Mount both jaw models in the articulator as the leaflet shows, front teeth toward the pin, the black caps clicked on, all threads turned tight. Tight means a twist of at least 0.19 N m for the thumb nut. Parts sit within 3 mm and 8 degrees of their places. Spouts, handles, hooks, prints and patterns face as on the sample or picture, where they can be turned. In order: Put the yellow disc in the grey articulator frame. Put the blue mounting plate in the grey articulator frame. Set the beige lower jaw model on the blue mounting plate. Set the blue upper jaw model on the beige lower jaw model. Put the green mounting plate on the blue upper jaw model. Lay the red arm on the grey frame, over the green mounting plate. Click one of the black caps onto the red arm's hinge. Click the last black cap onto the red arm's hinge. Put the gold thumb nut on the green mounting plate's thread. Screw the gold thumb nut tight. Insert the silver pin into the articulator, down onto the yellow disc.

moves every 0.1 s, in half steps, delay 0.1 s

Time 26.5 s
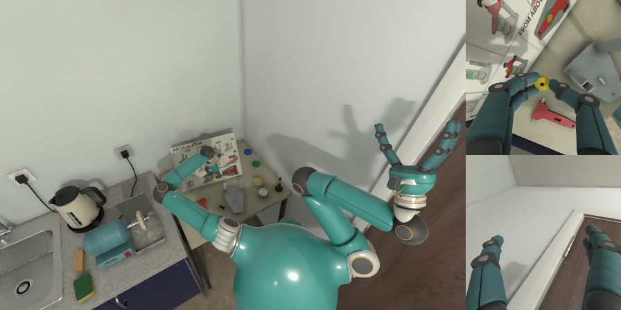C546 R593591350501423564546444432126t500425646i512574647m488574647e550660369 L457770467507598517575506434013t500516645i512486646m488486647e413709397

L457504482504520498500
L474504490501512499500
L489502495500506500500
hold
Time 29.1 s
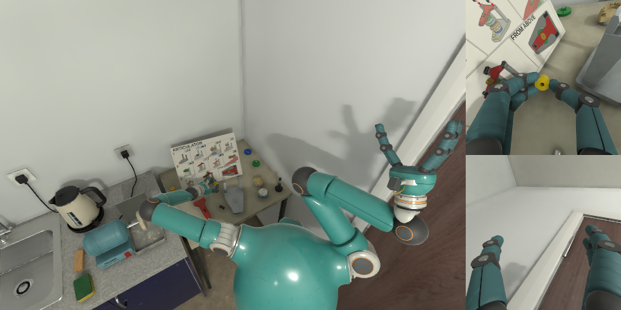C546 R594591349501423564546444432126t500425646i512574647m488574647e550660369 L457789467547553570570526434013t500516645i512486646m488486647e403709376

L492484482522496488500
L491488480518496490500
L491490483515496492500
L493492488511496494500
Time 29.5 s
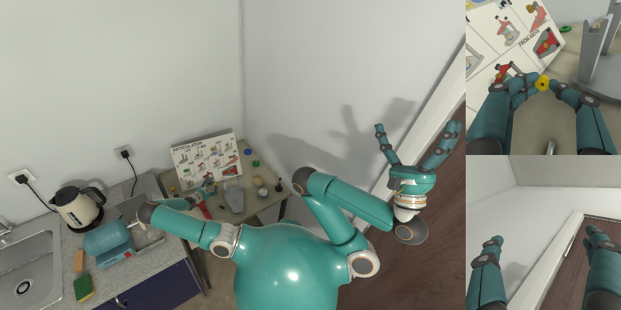C546 R594591350501423564546444432126t500425646i512574647m488574647e550660369 L454786463548536580575530441013t500516645i512486646m488486647e402708373

L494494492508498497500e498504493
Le497506492
hold
hold
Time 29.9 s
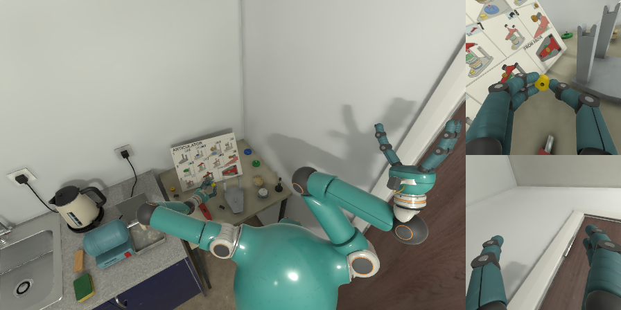C546 R594591350501423564546444432126t500425646i512574647m488574647e550660369 L453785461548531582577531444013t500516645i512486646m488486647e402709372

hold
hold
L501504499
L501510499
L501512499
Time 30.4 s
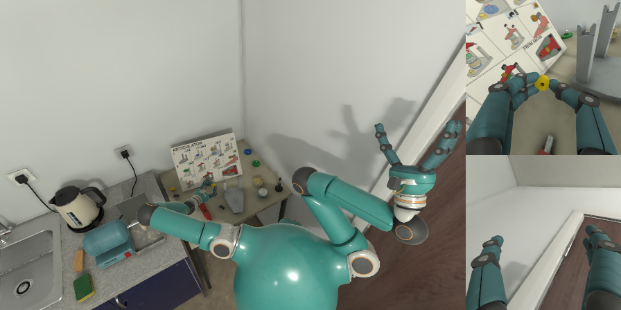C546 R594591350501423564546444432126t500425646i512574647m488574647e550660369 L454786461548531582577531444013t500516645i512486646m488486647e401709372

L500512497
L500512497
L501512499
L501510499
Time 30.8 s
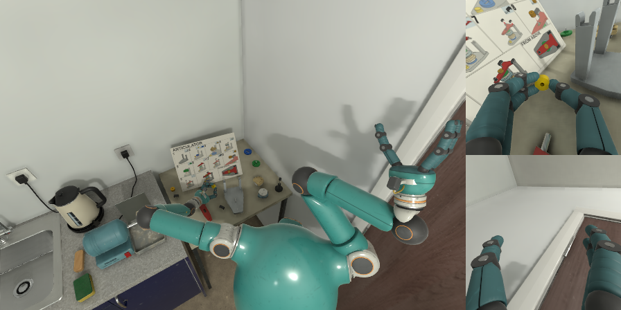C546 R594591350501423564546444432126t500425646i512574647m488574647e550660369 L454789461548531582576531444013t500516645i512486646m488486647e401714371

L501512499
L501512499
L501510499
L501510499
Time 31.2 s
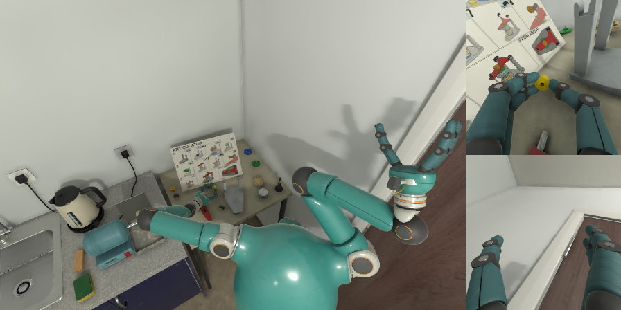C546 R594591350501423564546444432126t500425646i512574647m488574647e550660369 L454791460548531582577531444013t500516645i512486646m488486647e400716370

L501512499
L499512499
L499510499
L500510500
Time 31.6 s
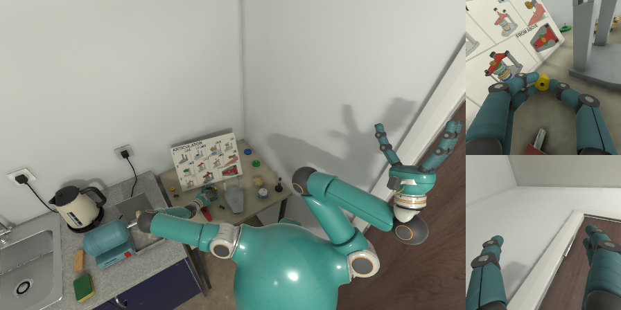C546 R594591350501423564546444432126t500425646i512574647m488574647e550660369 L454793460548531582577531444013t500516645i512486646m488486647e400719369

L500510500
L500510500
L500510500
L500508500
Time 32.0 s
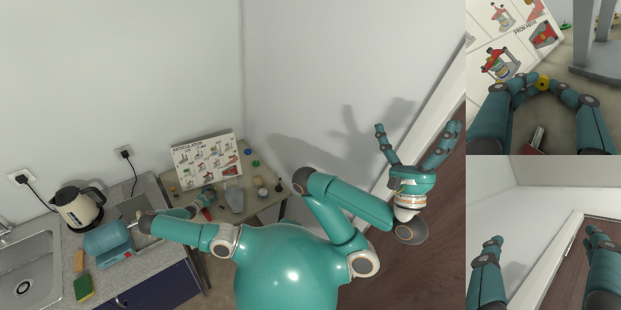C546 R594591350501423564546444432126t500425646i512574647m488574647e550660369 L454795460548531582576531444013t500516645i512486646m488486647e400722369

L500508500
L500500500
hold
hold
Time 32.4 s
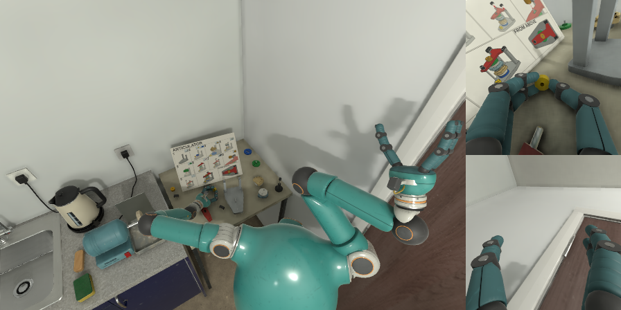C546 R594591350501423564546444432126t500425646i512574647m488574647e550660369 L454795460548531582576531444013t500516645i512486646m488486647e400722369

hold
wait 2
L499500499t500493497i500505498m500507497
Lt500499500i500501500m500501500
Lt500501500i500499500m500499500
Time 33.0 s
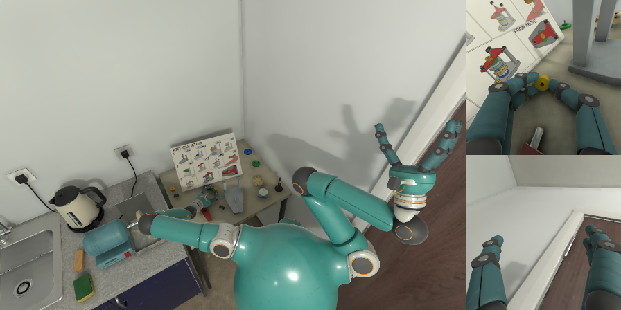C546 R594591350501423564546444432126t500425646i512574647m488574647e550660369 L454795460548531582576531444013t500516645i512485646m488486647e400722369

Lt500502500i500497500m500497500
Lt500503500i500496500m500496500
Lt500507500i500494500m500492500
Lt500509500i500493500m500491499
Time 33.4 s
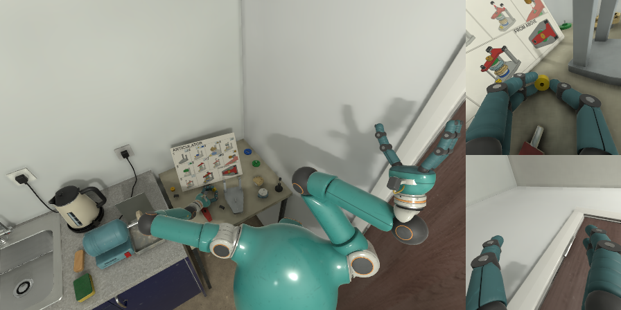C546 R594591350501423564546444432126t500425646i512574647m488574647e550660369 L454795460548531582577531444019t500518645i512482646m488482647e400722369

Lt500510500i500495500m500494499
L500502500t500509501m500498500
Lt500508501
L500504500500500500500t500507502
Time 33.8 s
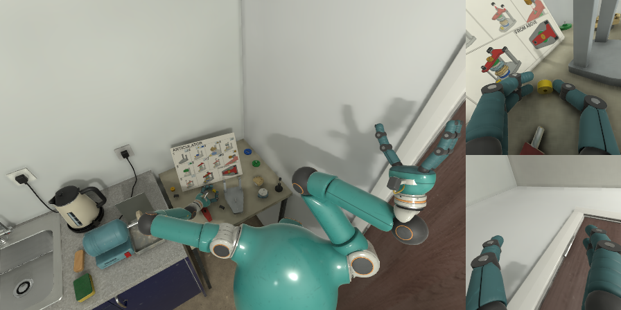C546 R594591350501423564546444432126t500425646i512574647m488574647e550660369 L454795460548531582577531444030t500524644i512477646m488476646e400722369

Lt500507502
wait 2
L503502497t500506502
L504498496
L503488497t500506502
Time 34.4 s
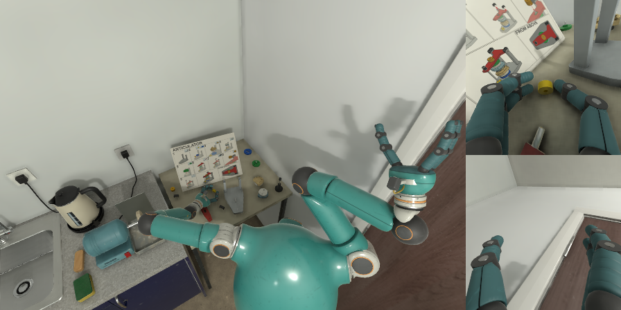C546 R594591350501423564546444432126t500425646i512574647m488574647e550660369 L454795460548530582577531444033t500526645i512476646m488476647e400722369

L503476497
L503462497t500497500
L498454496t500494499
L497460494t500494499
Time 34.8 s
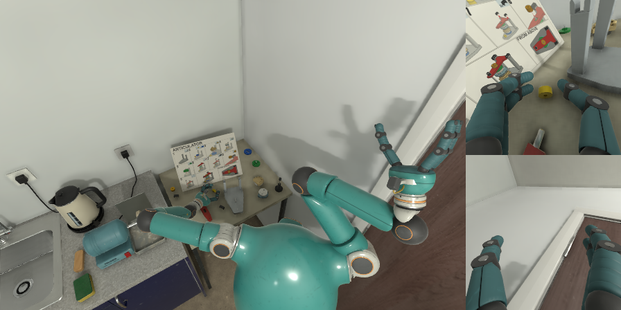C546 R593591350501423564546444432126t500425646i512574647m488574647e550660369 L454789459548531582577531444036t500530647i512476646m488476647e401711371

L498472496t500496499
L500486497
hold
L500500500
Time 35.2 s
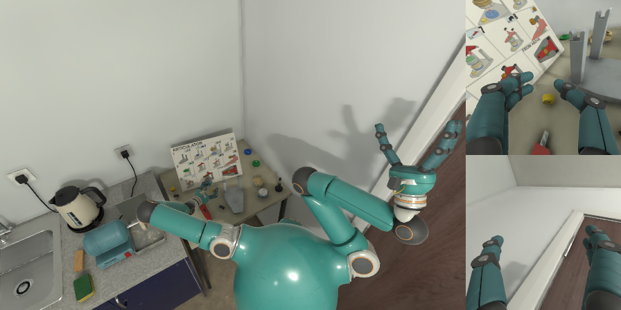C546 R594591350501423564546444432126t500425646i512574647m488574647e550660369 L454784458548531582577531444032t500525646i512476646m488476647e403705373

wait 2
L500500500499500499500
L503502503496500499500
L504506507494502500500
L507508510492502500500
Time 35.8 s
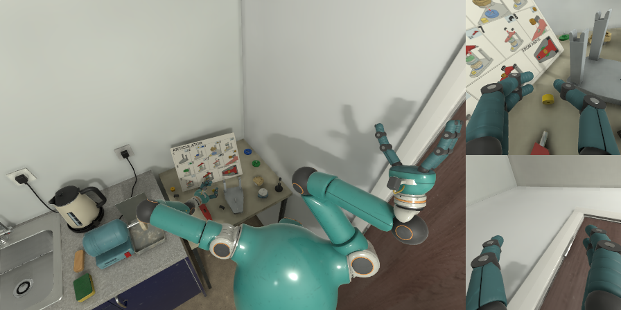C546 R594591350501423564546444432126t500425646i512574647m488574647e550660369 L454784459548532582577530443031t500525646i512476646m488476647e403705373

L509508511487502502500
L512510514486502503500
L512512517483504503500
L512512519479504502500
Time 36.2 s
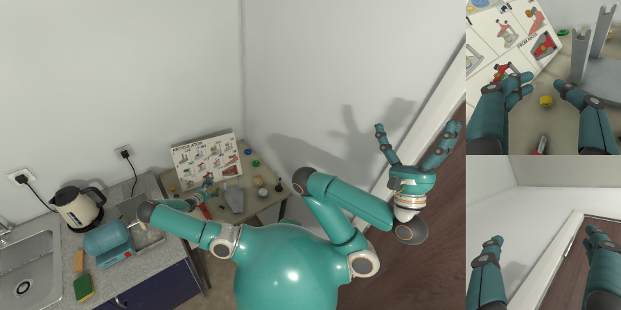C546 R594591350501423564546444432126t500425646i512574647m488574647e550660369 L457786461549540577575525439031t500525646i512476646m488476647e402707373

L512510519476502505500
L510508518475500506500
L509506517473500508500
L505504515472498507500
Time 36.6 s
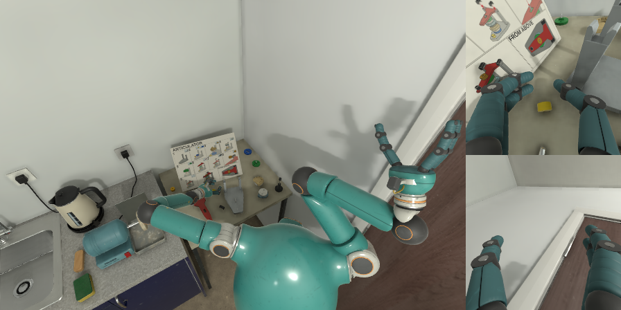C546 R594591350501423564546444432126t500425646i512574647m488574647e550660369 L459788465549553570574518435031t500525646i512476646m488476647e402709375

L503502514471498508500e500518508
L499498513471496511500e500522511
L496494510469494512500e502518516
L493488507469492512500e505514515
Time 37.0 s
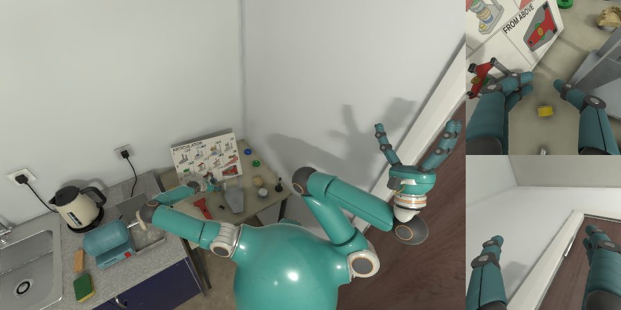C546 R594591350501423564546444432126t500425646i512574647m488574647e550660369 L460789468544569557574508433031t500525646i512476646m488476647e402713377

L490484502469490512500e505516515
L487478499471490514500e505514515
L486474498472490515500e508512521
L484474493474488514500e508512521
